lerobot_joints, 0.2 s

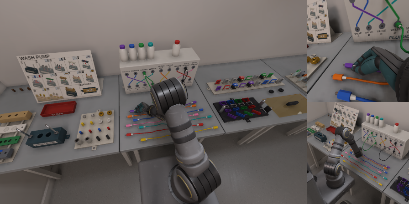R joints -21 41 -15 123 -43 -52 91, 494 176 11, 7 80 -59, 99 -13 -7, 0, tips 13 32 104, 13 48 105, 6 37 54. Torso joints 568. Base. Head -10 51. Camera 15 146 675, 62 -11 -78, -17 -98 0
{"j1.pos": -20.7, "j2.pos": 41.5, "j3.pos": -15.3, "j4.pos": 123.0, "j5.pos": -42.8, "j6.pos": -51.9, "j7.pos": 91.3, "grip.pos": 0, "thumb_x.pos": 12.8, "thumb_y.pos": 32.5, "thumb_z.pos": 104.1, "index_x.pos": 13.5, "index_y.pos": 48.5, "index_z.pos": 104.9, "middle_x.pos": 5.6, "middle_y.pos": 37.4, "middle_z.pos": 54.4, "t1.pos": 568.2, "forward.pos": 0.0, "left.pos": 0.0, "turn_left.pos": 0.0, "pan.pos": -10.0, "tilt.pos": 50.9}

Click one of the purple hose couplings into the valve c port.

{"j1.pos": -20.0, "j2.pos": 38.1, "j3.pos": -16.2, "j4.pos": 124.9, "j5.pos": -44.8, "j6.pos": -51.4, "j7.pos": 92.1, "grip.pos": 0, "thumb_x.pos": 12.8, "thumb_y.pos": 35.5, "thumb_z.pos": 103.1, "index_x.pos": 13.3, "index_y.pos": 45.6, "index_z.pos": 103.8, "middle_x.pos": 5.5, "middle_y.pos": 37.3, "middle_z.pos": 54.5, "t1.pos": 568.2, "forward.pos": 0.0, "left.pos": 0.0, "turn_left.pos": 0.0, "pan.pos": -10.0, "tilt.pos": 50.9}
